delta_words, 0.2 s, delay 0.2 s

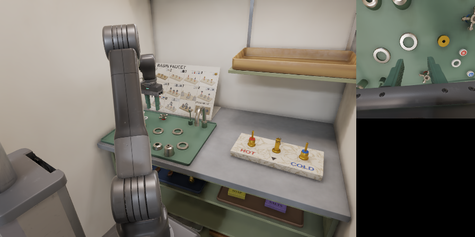R -152 469 1020, 1 100 -1, -86 1 51, 44. Camera 609, -3 47 88, 100 6 0

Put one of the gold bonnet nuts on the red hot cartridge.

R left 63 down 61 away 32 tipaway 0
